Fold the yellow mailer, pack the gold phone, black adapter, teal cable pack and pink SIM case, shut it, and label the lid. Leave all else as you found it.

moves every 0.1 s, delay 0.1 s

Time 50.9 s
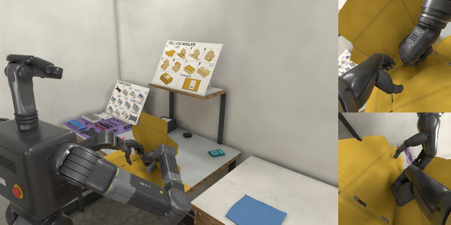C520 R474677521504592538420480556000t521544580i517548624m506544575r490540566l478538560e503645416 L456664526519596521434528430062t515493624i521413626m504418625r487418622l472416609e361656520

L494496496497500503500t499500500i500501500m500495500r500495500l500495500
L494497495496500504500t500502500m500496500
L493499494494500505500t500506500i500499499r500498500l500499500
L494502495493500506500t500506500i500497500m500496500r500496500l500498499
L495504497493500507500t500503500r500498500
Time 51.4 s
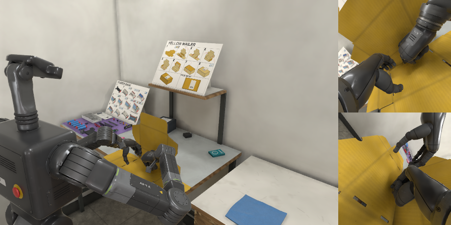C520 R474677521504592538420480556000t521544580i517548624m506544575r490540566l478538560e503645416 L453662523513598514433519429063t515492624i521414625m504414625r487413622l472412609e362655520

L496506499493500507500t500506500i500494500m500494500r500494500l500495498e506494503
L497506500493500507500t500502500i500498500m500498500r500498500l500498499e505491506
L496505503493500506500t500506500i500495500m500494500r500494500l500495498e501491508
L494504505494500505500t500503500i500498500m500497500r500498500l500498499e498492508
L492504506495500505500t500506500i500494500m500494500r500494499l500495498e495492509
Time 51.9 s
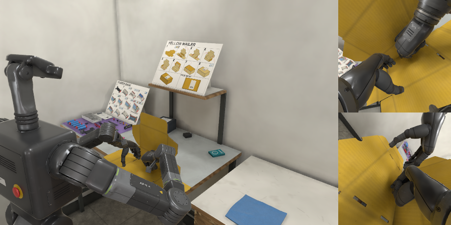C520 R474677520504592538420480556000t521544580i517548624m506544575r490540566l478538560e503645416 L450664521502600502431503427077t515499624i521407626m504407625r487406622l472405607e364653522

L491505506495500505500t500503500i500497500m500498500r500497499l500498499e495493508
L491505506495500504500t500506500i500494500m500494500r500494500l500495498e495496506
L492505506495500504500t500503500i500498500m500497500r500497500l500498499
L492504506495500505500t500506499i500495499m500494500r500494500l500496498
L492504506495500505500t500503500i500497500m500497500r500497500l500498499
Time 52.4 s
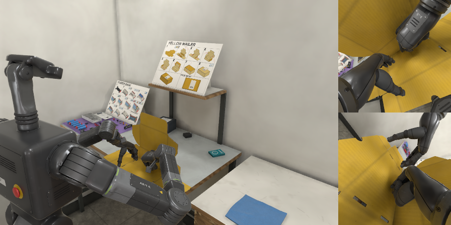C520 R474677521504592538420480556000t521544580i517548624m506544575r490540566l478538560e503645416 L446667523495600494431492428090t515506624i521401626m504401625r487400622l472401605e362650525

L492505506495500504500t501505499i500494499m500494500r500494500l500496498
L493506506495500504500l500497498
L498510507
L503513508t500501500
L504516507
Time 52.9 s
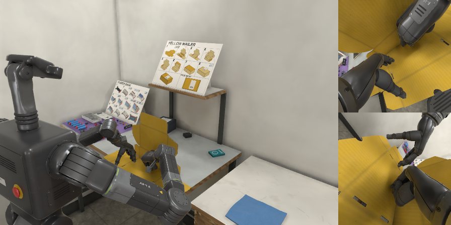C520 R474677521504592538420480556000t521544580i517548624m506544575r490540566l478538560e503645416 L443670524488599488432483428096t515512623i521395624m504394625r487393622l472398604e361650526

L502517505
L500517503
R499518500 L500516502
R498506501 L499516501
R497491502 Lm500497502
